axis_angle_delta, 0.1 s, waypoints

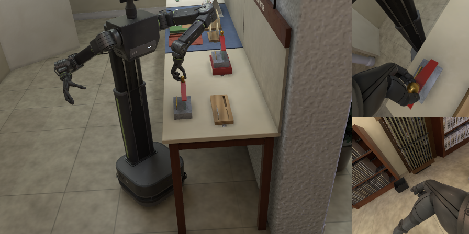R 234 -512 313, 79 39 -47, 27 -91 -30, 81, tips 13 -10 103, 18 89 104, 3 90 105, -11 90 102, -24 88 86. L 380 77 223, 41 26 -87, 73 48 49, 21, tips 12 -20 105, 20 -53 105, 5 -53 105, -8 -36 47, -18 -35 43. Base. Camera 1879 -1162 1246, -66 51 -55, 65 76 -7

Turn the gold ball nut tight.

right position: 0.0 0.1 0.0; rotation: -0.79 -0.61 -0.03 0.1
left position: 0.0 0.2 -0.2; rotation: 0.02 0.00 -1.00 36.5; gripper: 0.6; thumb: 0.0 -1.4 -0.3; index: -0.1 0.4 -0.2; middle: 0.1 0.6 -0.2; ring: 0.0 0.1 0.1; little: 0.0 0.0 0.0
base: 0.0 0.0 0.0
